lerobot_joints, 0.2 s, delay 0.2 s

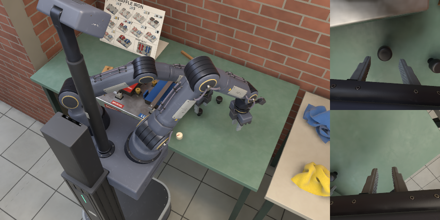R joints 13 18 -27 105 -11 47 9, 359 -456 989, 0 0 -100, -64 -77 0, 28. L joints -60 85 -31 51 20 63 116, 448 -243 891, 1 0 -100, 97 -25 1, 58. Torso joints 580. Base. Camera -463 -579 2096, 53 32 -79, 50 -86 -1
{"right_j1.pos": 12.8, "right_j2.pos": 18.0, "right_j3.pos": -26.9, "right_j4.pos": 104.5, "right_j5.pos": -10.9, "right_j6.pos": 47.2, "right_j7.pos": 8.9, "right_grip.pos": 25, "left_j1.pos": -59.8, "left_j2.pos": 85.5, "left_j3.pos": -30.6, "left_j4.pos": 51.3, "left_j5.pos": 20.1, "left_j6.pos": 62.7, "left_j7.pos": 116.0, "left_grip.pos": 53, "t1.pos": 580.2, "forward.pos": 0.0, "left.pos": 0.0, "turn_left.pos": 0.0}

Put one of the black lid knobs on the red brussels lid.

{"right_j1.pos": 12.7, "right_j2.pos": 17.9, "right_j3.pos": -26.9, "right_j4.pos": 104.7, "right_j5.pos": -11.0, "right_j6.pos": 47.1, "right_j7.pos": 9.1, "right_grip.pos": 25, "left_j1.pos": -59.6, "left_j2.pos": 85.5, "left_j3.pos": -30.6, "left_j4.pos": 52.0, "left_j5.pos": 20.1, "left_j6.pos": 61.9, "left_j7.pos": 115.6, "left_grip.pos": 53, "t1.pos": 580.1, "forward.pos": 0.1, "left.pos": 0.0, "turn_left.pos": 0.0}
